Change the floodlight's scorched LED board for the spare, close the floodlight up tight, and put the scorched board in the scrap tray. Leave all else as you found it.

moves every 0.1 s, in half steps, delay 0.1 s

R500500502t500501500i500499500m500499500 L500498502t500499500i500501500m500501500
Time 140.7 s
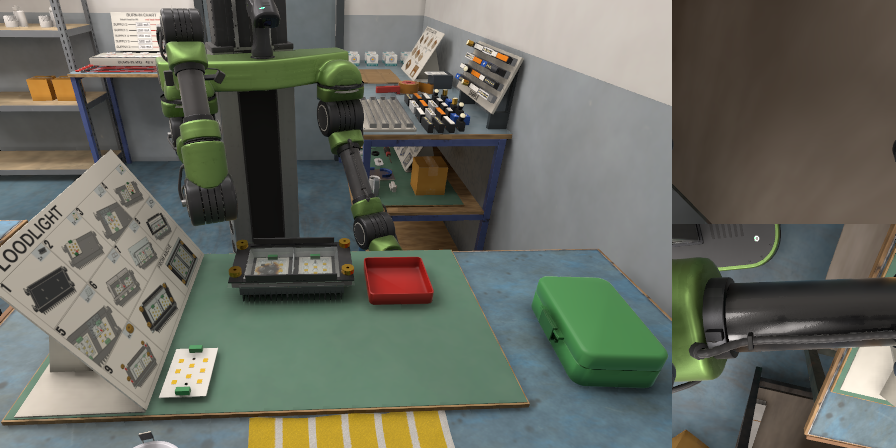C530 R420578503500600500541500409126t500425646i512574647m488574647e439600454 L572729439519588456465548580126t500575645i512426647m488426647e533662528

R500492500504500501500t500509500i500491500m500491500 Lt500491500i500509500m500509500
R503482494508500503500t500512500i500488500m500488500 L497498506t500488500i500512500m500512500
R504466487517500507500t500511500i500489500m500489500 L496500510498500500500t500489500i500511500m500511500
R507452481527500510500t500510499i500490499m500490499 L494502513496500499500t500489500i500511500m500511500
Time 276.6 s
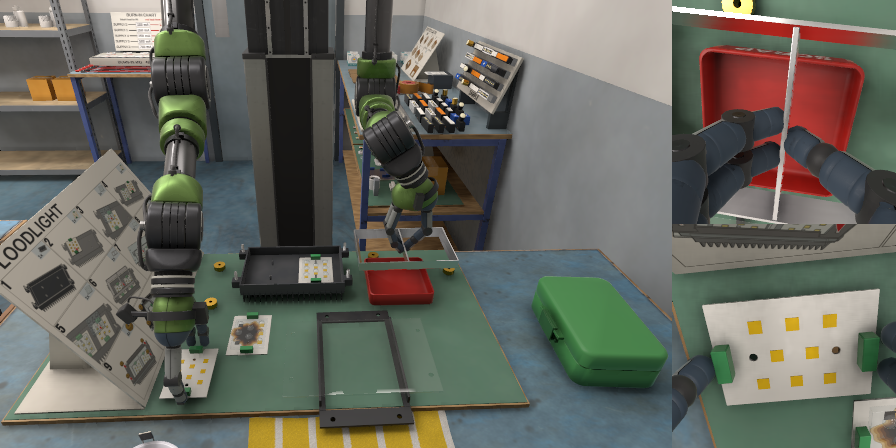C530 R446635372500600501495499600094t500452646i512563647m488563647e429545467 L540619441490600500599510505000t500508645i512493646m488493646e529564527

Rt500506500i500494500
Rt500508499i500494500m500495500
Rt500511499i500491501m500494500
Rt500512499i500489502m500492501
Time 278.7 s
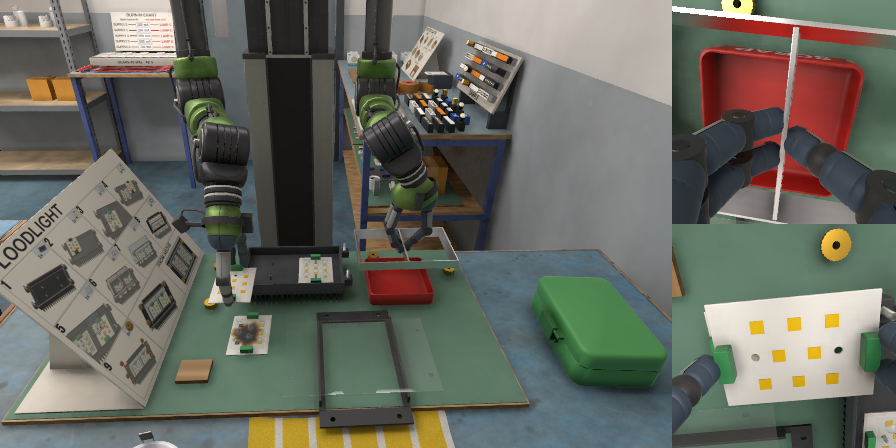C530 R460616407500600501495499600091t500454646i512562646m488562646e426561503 L540619441490600500599510505000t500508645i512493646m488493646e529564527

R545510619
R541522608
R535532595
R527534571
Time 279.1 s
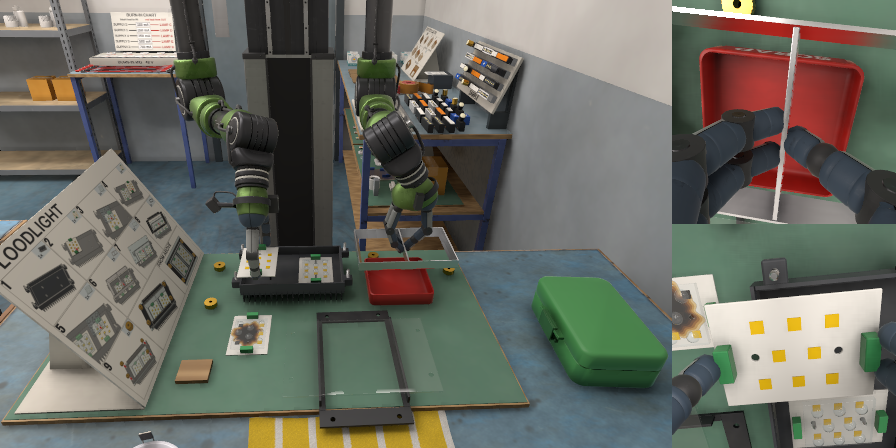C530 R468618428500600501495499600091t500454646i512562646m488562646e422563517 L540619442490600500599510505000t500508645i512493646m488493646e529564527

R520530550
R512520528
R504508513
hold
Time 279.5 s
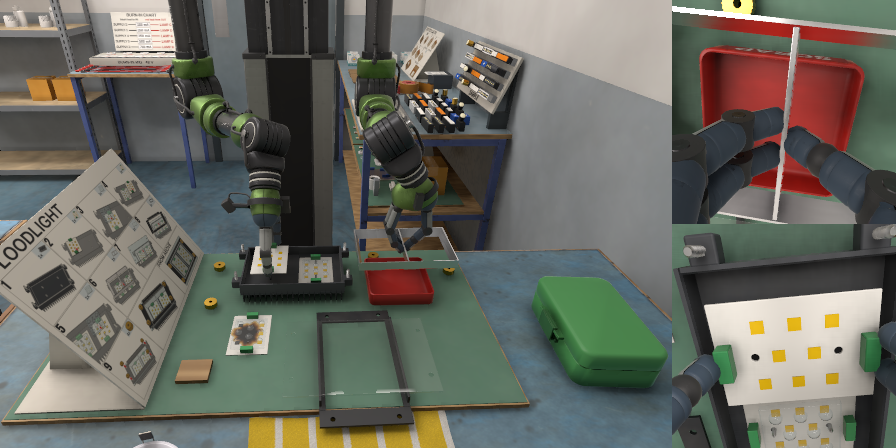C530 R471623436500600501495499600091t500454646i512562646m488562646e419564522 L540619441490600500599510505000t500508645i512493646m488493646e529564527

hold
R500504502500500502500
R502508502
R502514500
R500516500
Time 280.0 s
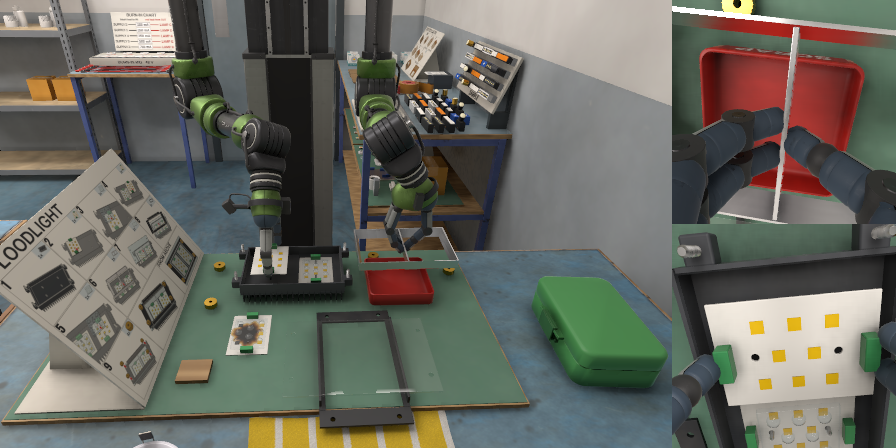C530 R471624436499600501495499600091t500454646i512562646m488562646e419564522 L540619441490600500599510505000t500508645i512493646m488493646e529564527

R500518500
R500516502
R500516502
R500518502
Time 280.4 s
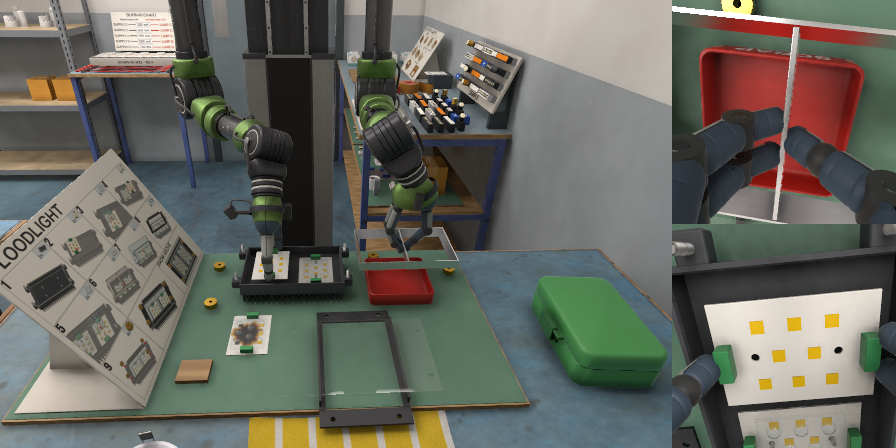C530 R471627436499600501495499600091t500454646i512562646m488562646e419564522 L540619441490600500599510505000t500508645i512493646m488493646e528564527

R500518502
R500516502
R500510502
hold
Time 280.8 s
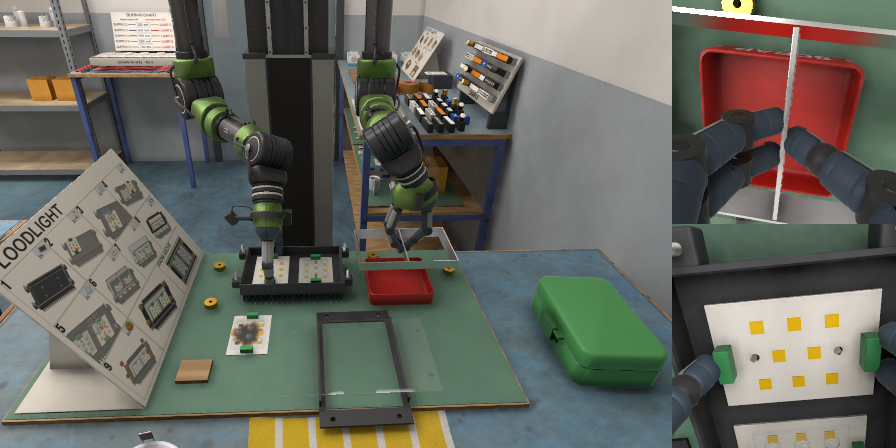C530 R471630436499600501495499600091t500454646i512562646m488562646e419564522 L540619441490600500599510505000t500508645i512493646m488493646e528564527

hold
Rt500496500i500501500m500501500
Rt500493500i500502501m500502501
Rt500490499i500503500m500503500
Rt500489499i500504500m500503500
Rt500489499i500505499m500505499
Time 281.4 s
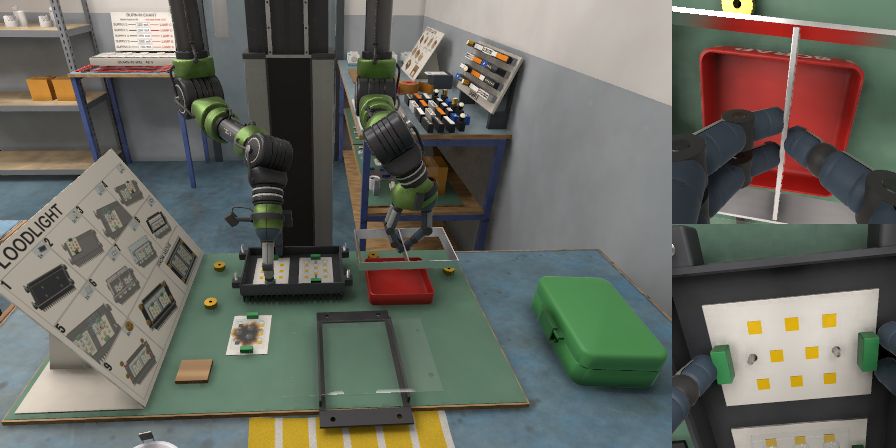C530 R471631436499600501495499600093t500452646i512562647m488562647e419564522 L540619442490600500599510505000t500508645i512493646m488493646e529564527

Rt500488498i500507498m500506498
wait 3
R498490502
R498478502
R500468502
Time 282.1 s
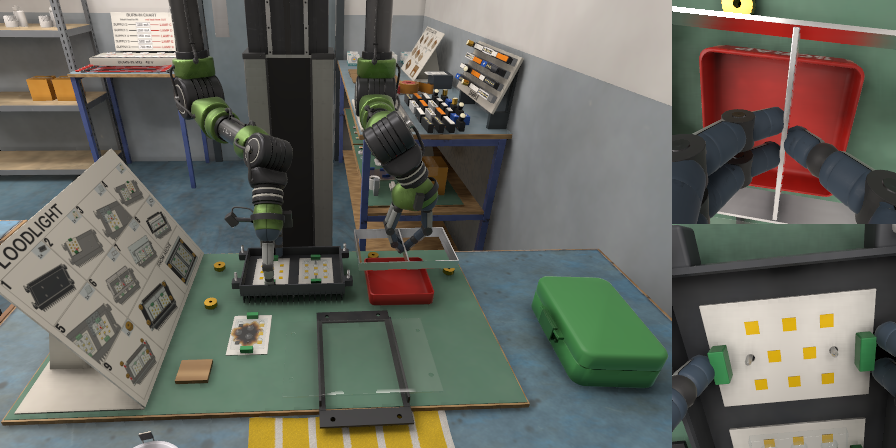C530 R471631436499600502495498600093t500450645i512561647m488560647e420564521 L540619441490600500599510505000t500508645i512493646m488493646e529564527

R500464502i500503499m500503499
R500466502i500503498m500503499
R500470500t500495499i500500499m500499500
R500480500i500499500
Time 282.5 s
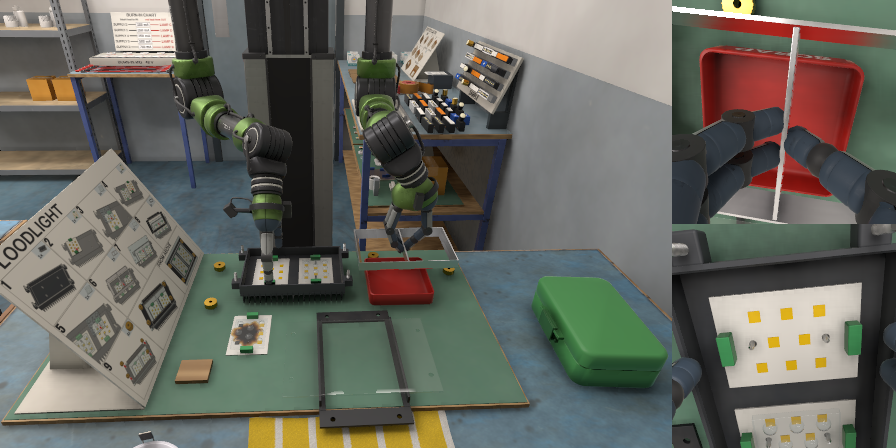C530 R471625436499600501495499600107t500441644i512565646m488565646e419564522 L540619442490600500599510505000t500508645i512493646m488493646e528564527

Ri500499501m500499501
R500496502
hold
hold
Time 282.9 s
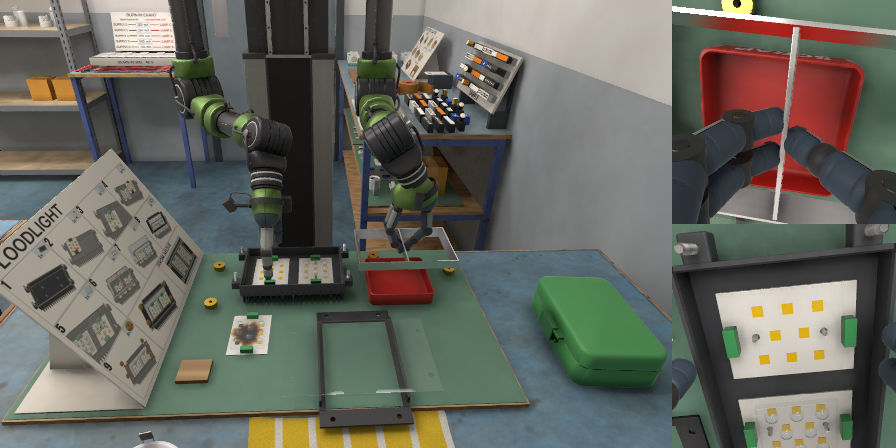C530 R471623436499600501495499600108t500439644i512564646m488564646e419564522 L540619441490600500599510505000t500508645i512493646m488493646e529564527

R497494493498526500500t500510502i500494500m500495500
R496490485498556500500t500517502i500487500m500488500
R496484477498588500500t500516501i500487500m500488500
R495482471500608500500t500513500i500487500m500488500
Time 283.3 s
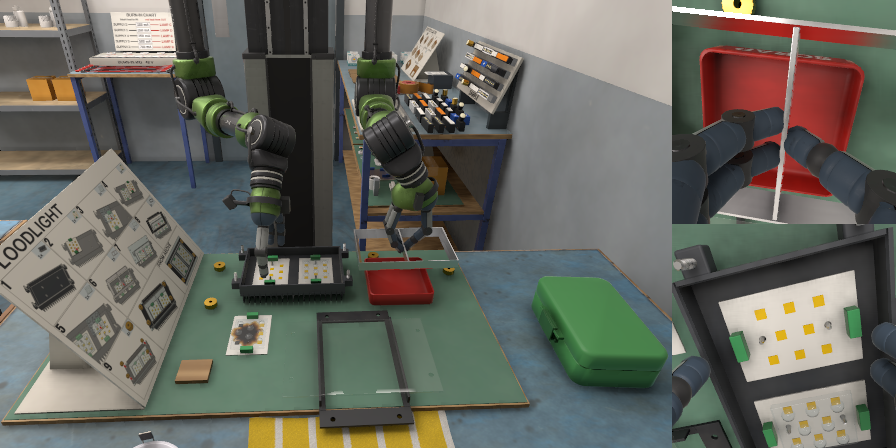C530 R471622434500600501515499599089t500450645i512556646m488557647e420564520 L540619442490600500599510505000t500508645i512493646m488493646e528564527

R495478467500618500500t500505500i500487500m500488500
R495478467498622500500t500504500i500494500m500488500
R493478466496622497500t500506500i500497500m500497500
R493480468493618495500t500501500i500497500m500498500
